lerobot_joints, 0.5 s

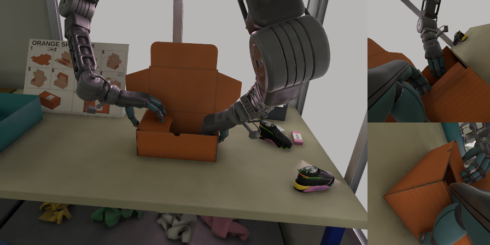R joints -6 45 -55 101 79 -48 -139, 177 -97 31, 29 44 -85, -83 56 1, 5, tips 15 30 125, 20 49 124, 4 51 124, -12 52 121. L joints -34 31 -77 93 -107 -64 99, 7 26 78, 50 -5 -86, -73 51 -46, 64, tips 15 -6 124, 21 -85 125, 4 -86 125, -13 -82 122. Torso joints 577. Base. Camera -333 -773 495, 45 78 -43, 87 -49 4
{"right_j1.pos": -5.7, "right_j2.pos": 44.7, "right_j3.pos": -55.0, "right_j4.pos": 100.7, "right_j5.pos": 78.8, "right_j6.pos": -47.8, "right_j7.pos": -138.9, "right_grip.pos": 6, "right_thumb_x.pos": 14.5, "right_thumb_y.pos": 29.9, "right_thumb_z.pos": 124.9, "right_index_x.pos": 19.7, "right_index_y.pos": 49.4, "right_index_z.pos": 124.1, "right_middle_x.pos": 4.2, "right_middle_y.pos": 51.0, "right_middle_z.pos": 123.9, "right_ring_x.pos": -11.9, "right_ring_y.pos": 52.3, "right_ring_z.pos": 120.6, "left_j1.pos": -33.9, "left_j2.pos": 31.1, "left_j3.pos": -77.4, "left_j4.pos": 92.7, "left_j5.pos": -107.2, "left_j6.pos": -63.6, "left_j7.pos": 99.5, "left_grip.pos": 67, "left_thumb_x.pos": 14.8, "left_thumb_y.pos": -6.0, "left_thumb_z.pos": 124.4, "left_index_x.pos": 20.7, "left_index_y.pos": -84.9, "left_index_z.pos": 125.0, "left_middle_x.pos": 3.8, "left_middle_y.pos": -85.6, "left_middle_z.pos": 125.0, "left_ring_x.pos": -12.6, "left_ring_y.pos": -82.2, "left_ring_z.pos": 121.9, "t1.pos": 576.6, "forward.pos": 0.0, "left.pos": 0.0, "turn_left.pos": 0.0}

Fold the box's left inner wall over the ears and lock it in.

{"right_j1.pos": -5.7, "right_j2.pos": 44.7, "right_j3.pos": -55.0, "right_j4.pos": 100.8, "right_j5.pos": 78.8, "right_j6.pos": -47.8, "right_j7.pos": -138.9, "right_grip.pos": 0, "right_thumb_x.pos": 16.1, "right_thumb_y.pos": 43.6, "right_thumb_z.pos": 121.3, "right_index_x.pos": 20.0, "right_index_y.pos": 41.1, "right_index_z.pos": 120.5, "right_middle_x.pos": 4.3, "right_middle_y.pos": 50.9, "right_middle_z.pos": 123.4, "right_ring_x.pos": -11.9, "right_ring_y.pos": 52.0, "right_ring_z.pos": 120.8, "left_j1.pos": -36.7, "left_j2.pos": 26.2, "left_j3.pos": -72.8, "left_j4.pos": 91.5, "left_j5.pos": -99.1, "left_j6.pos": -62.4, "left_j7.pos": 86.4, "left_grip.pos": 49, "left_thumb_x.pos": 15.4, "left_thumb_y.pos": -15.9, "left_thumb_z.pos": 124.3, "left_index_x.pos": 20.7, "left_index_y.pos": -76.9, "left_index_z.pos": 124.9, "left_middle_x.pos": 3.9, "left_middle_y.pos": -80.3, "left_middle_z.pos": 125.1, "left_ring_x.pos": -12.5, "left_ring_y.pos": -76.4, "left_ring_z.pos": 121.9, "t1.pos": 576.4, "forward.pos": -0.1, "left.pos": 0.1, "turn_left.pos": 0.0}
